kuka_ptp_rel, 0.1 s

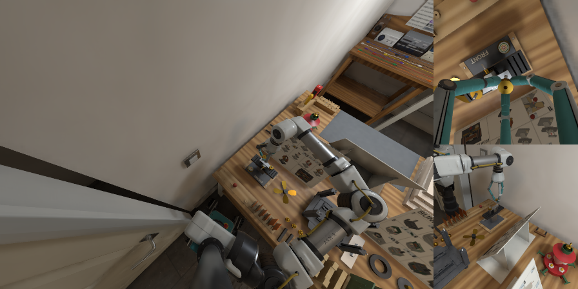R joints 109 27 -97 89 -77 90 -134, 530 -22 207, 0 0 -100, 96 27 0, 19, tips 0 -15 199, 13 8 199, -15 8 199. Torso joints 317. Base. Camera 86 29 1023, 39 26 -88, 54 -84 0

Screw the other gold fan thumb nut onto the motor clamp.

GRIP(4.0)
SET_index({index_x 0.9, index_y 0.0, index_z 0.0})
